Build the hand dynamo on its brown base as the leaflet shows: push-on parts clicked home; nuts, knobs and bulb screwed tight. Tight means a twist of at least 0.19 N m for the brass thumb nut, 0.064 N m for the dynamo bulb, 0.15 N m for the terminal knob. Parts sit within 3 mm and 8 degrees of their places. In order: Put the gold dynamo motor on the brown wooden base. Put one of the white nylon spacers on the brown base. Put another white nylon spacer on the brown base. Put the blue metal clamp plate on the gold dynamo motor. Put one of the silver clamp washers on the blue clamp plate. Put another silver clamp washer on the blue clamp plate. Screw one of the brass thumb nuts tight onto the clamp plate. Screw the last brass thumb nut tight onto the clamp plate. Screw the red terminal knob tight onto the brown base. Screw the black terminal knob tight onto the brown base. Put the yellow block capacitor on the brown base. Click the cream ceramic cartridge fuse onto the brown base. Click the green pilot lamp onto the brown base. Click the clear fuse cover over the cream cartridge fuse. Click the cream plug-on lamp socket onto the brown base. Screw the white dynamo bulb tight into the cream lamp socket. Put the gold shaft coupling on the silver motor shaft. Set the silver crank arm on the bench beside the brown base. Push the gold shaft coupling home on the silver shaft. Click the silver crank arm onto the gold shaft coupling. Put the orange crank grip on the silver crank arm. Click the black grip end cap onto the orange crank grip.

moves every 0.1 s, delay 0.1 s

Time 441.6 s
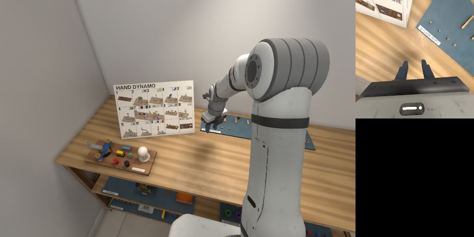C545 R544653383501600504589498546036e542533311

R559504508501510500500
R559503508501510500500
R559503509501511499500
R559503509500511499500
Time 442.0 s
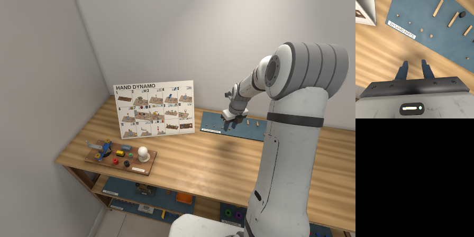C545 R568654387501600504595498532036e553536314

R559504509501510500500
R560504508501510500500
R559504508501511500500
R559503509501511500500
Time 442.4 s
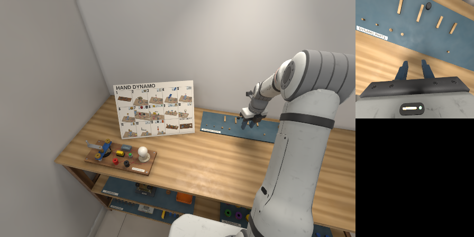C545 R592656390501600505598498518036e565541317

R559504509501510500500
R559504509500510500500
R559504508500510500500
R559505509501511500500
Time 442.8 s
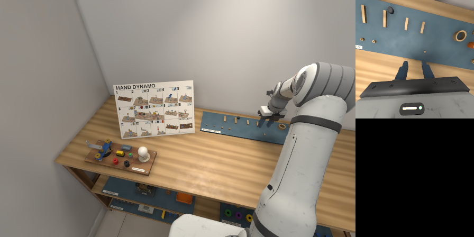C545 R616657394501600505600499503036e577549321

R559505508501511500500
R559505508501510500500
R559506509501510500500
R559508509501510500500
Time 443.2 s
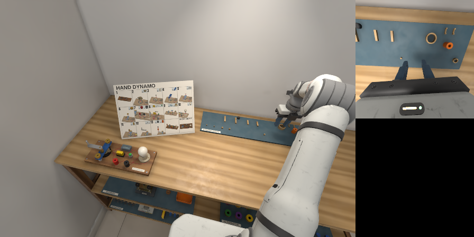C545 R640659397501600506599499489036e590561324

R556510508501510500500
R553513508501509500500
R542515506501508500500
R527516504501505500500
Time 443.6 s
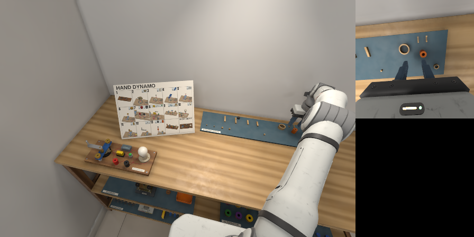C545 R663664400501600506597500475036e603581327

R513512503
R505505501500501499500
R501501501
R500499500
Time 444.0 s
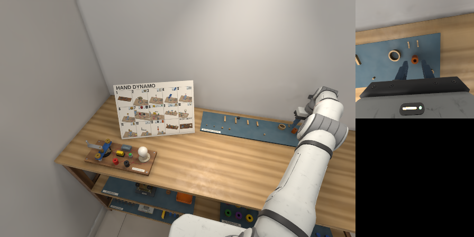C545 R668668401502600506596500472036e607593328

hold
hold
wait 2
R500504501
R501510501
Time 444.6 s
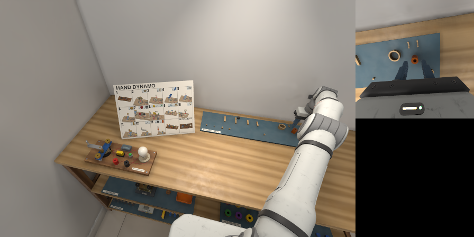C545 R668668401502600507596500472036e607593328

R500515501
R500516500
R500515499
R501512500
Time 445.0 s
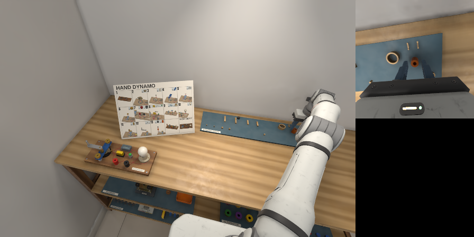C545 R668673401502600506596500472036e607596329

R500506500
hold
hold
hold
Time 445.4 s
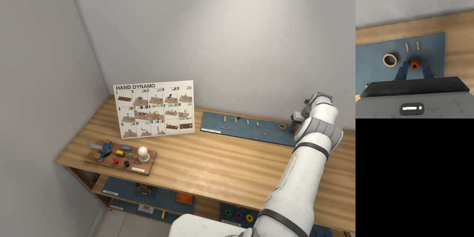C545 R668676401502600507596500472036e608598329

hold
R500500500500500500496
hold
hold
R500500500500500500496
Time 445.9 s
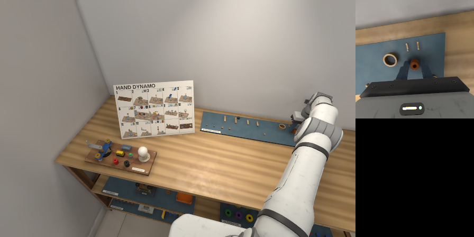C545 R668676401502600507596500472032e608598329

hold
R500499499500500500496
hold
R500499500500500500496
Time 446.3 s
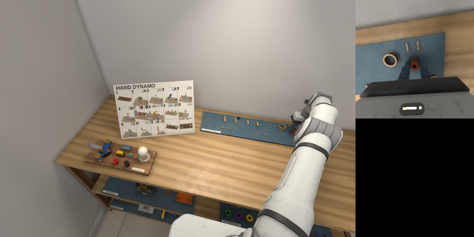C545 R668676401502600506596500472024e608598329

hold
R500500500500500500496
hold
hold
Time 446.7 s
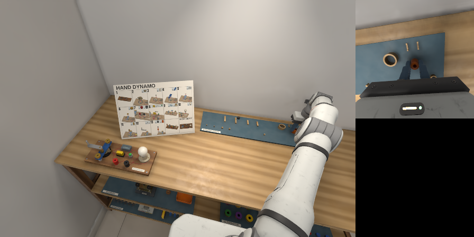C545 R668676401502600507596500472021e608598329

R500496500
R500487500
R492477499500499500500
R479469497500498500500
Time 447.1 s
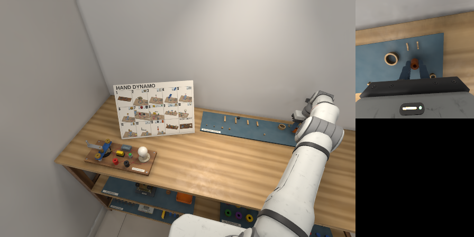C545 R668673401502600506596500472021e608597329

R463468495500496500500
R452474494500495500500
R446481493500495500500
R444486493499495500500
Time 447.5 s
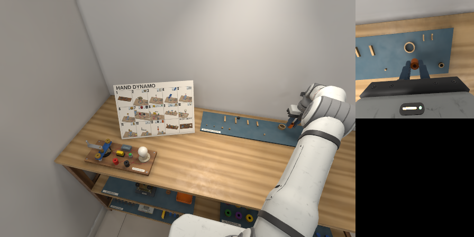C545 R653662400502600507597500477021e600576327

R443488492499494501500
R442491492499494501500
R442492492500494501500
R442493493500494500500
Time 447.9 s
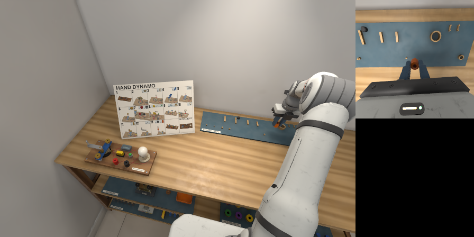C545 R629658397501600506599500485021e587558323

R442493493500494500500
R442493492499494501500
R442493492499494501500
R443493492500494500500
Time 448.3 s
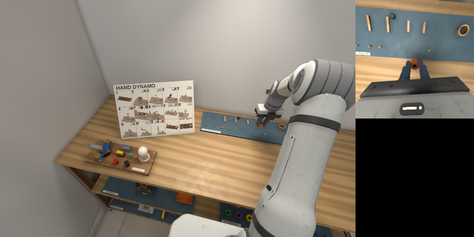C545 R606655393501600506600500494021e575547320

R442494493500494500500
R442494493500494501500
R442495493499494501500
R443494493500494500500
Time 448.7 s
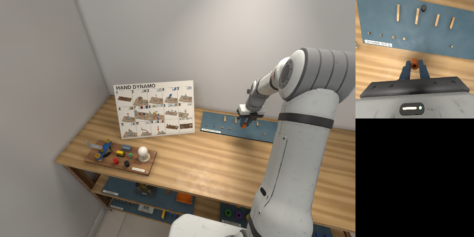C545 R582653391500600507600500502021e563539316

R442494492500494500500
R442494492500494501500
R442495493500494501500
R443495493500495500500
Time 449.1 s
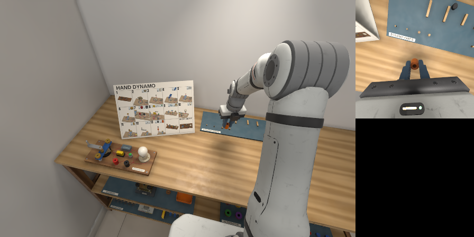C545 R559651388500600506599500510021e552535313

R442495493500494500500
R442495492500494501500
R442495492499494501500
R442495492499494500500
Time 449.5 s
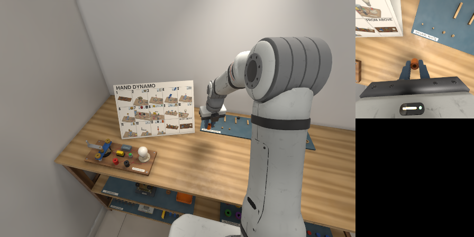C545 R535649385499600506598500518021e541532310

R442495493500494500500
R442496493500494501500
R443495493500494501500
R442496493500495501500
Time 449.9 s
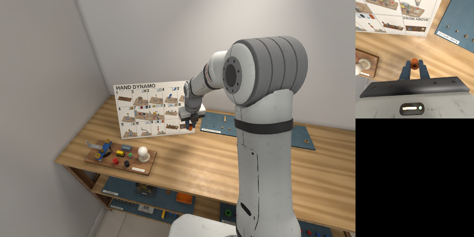C545 R512647382499600506596500527021e531532308

R442495493500495500500
R442496492500494500500
R442495492500494501500
R442496492500494501500
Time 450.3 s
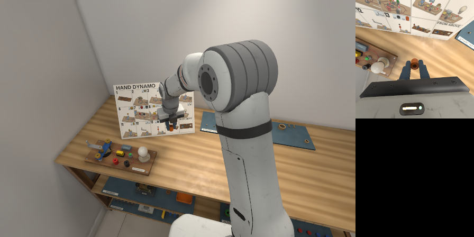C545 R488645379499600506594499534021e521533307

R442496493500494501500
R442496493500494500500
R442496493500494500500
R442496492500494501500
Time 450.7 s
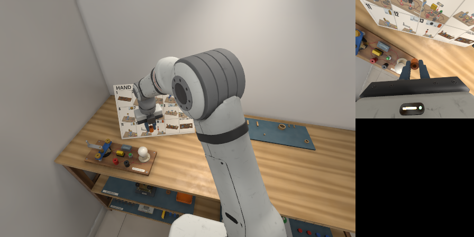C545 R465643376498600506591499542021e510536306

R443497492500494501500
R443497493500494501500
R442497493500494500500
R442497493500494500500
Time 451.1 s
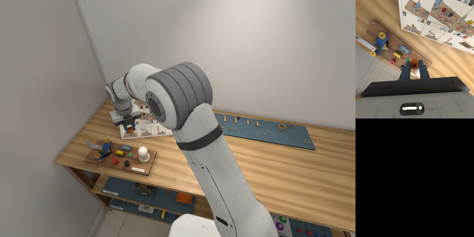C545 R441642373497600505587500549021e499542307

R442497492500494501500
R442498492500494501500
R442500493501494501500
R442502493501494500500
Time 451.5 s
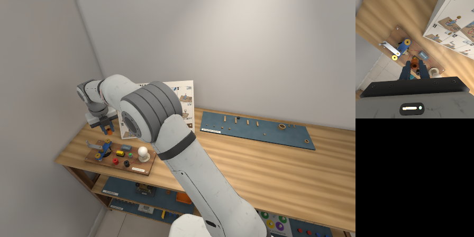C545 R417641370497600505583500556021e486553308

R444504493500495501500
R447508493500495501500
R458512495500496501500
R473515497500497500500
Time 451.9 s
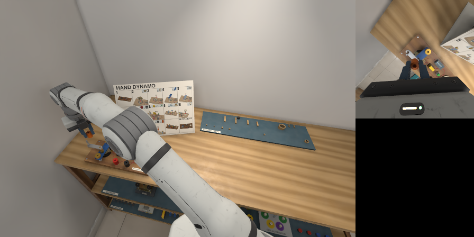C545 R395643367496600505578500562021e472570309

R488512499
R496506500
R500501500501500501500
hold
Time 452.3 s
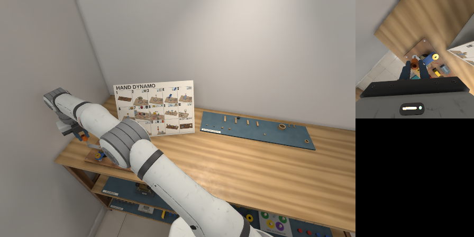C545 R390647367496600505577500564021e467580309

hold
R500499500
hold
hold
R500501500499500499500
